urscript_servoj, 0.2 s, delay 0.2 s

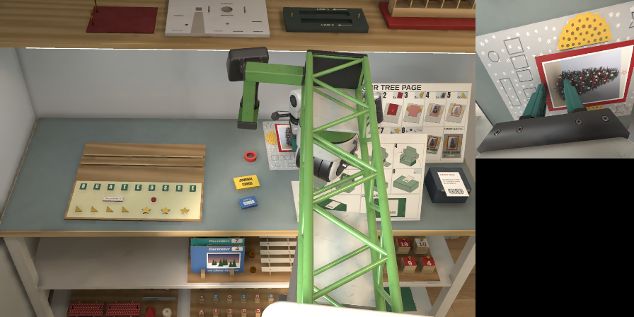R joints 30 76 -114 60 -90 62 -67, 886 32 819, 0 1 -100, 99 17 0, 36. Torso joints 496. Base. Camera -677 146 2225, 72 5 -69, 10 -99 3
servoj([0.5290, 1.3348, -1.9928, 1.0492, -1.5686, 1.0886, -1.1682])
rq_move(158)
set_torso([0.496])
set_base([0.000, 0.000, 0.0000])

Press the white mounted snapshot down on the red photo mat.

servoj([0.4914, 1.3593, -1.9646, 0.9855, -1.5322, 1.1343, -1.2098])
set_base([0.000, 0.000, 0.0003])
